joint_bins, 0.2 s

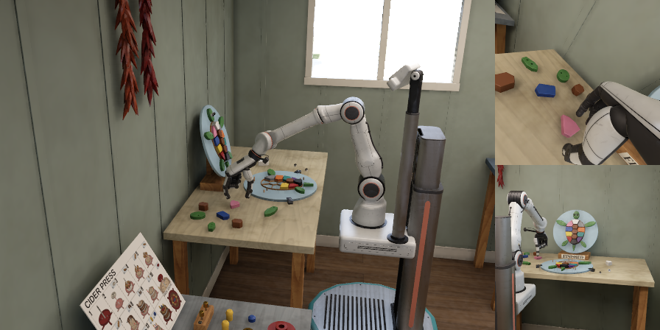R joints 3 11 108 17 31 -45, 669 37 57, 0 0 -100, 96 27 0, 44, tips 21 21 176, 22 111 178, 9 61 105, -14 57 94, -30 56 84. Torso joints 377. Base. Camera 213 2207 1032, 17 -92 -35, -98 -19 1

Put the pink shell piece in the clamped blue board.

129 128 128 129 128 127 82 128 128 128 128 128 128 128 128 128 128 128 128 128 128 128 128 128 128 128
